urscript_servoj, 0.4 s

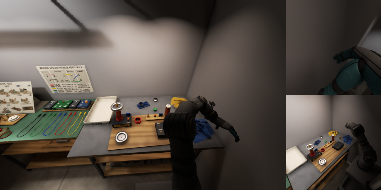R joints -18 34 -60 94 -29 81 135, 315 -324 1042, -15 -47 -87, -91 -29 31, 81, tips 13 -10 103, 18 89 104, 3 90 105. Torso joints 521. Base. Head -3 34. Camera 28 153 1512, 82 -5 -56, -6 -100 0
servoj([-0.3063, 0.5991, -1.0397, 1.6452, -0.5109, 1.4171, 2.3509])
rq_move(0)
set_thumb([0.013, -0.010, 0.103])
set_index([0.018, 0.089, 0.104])
set_middle([0.003, 0.090, 0.105])
set_torso([0.521])
set_base([0.000, 0.000, 0.0000])
set_head([-0.0591, 0.5992])

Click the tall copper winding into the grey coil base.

servoj([-0.1201, 0.4623, -0.5089, 1.6906, -0.6691, 1.2852, 2.3498])
set_base([0.000, 0.000, -0.0002])
set_head([-0.0614, 0.5993])
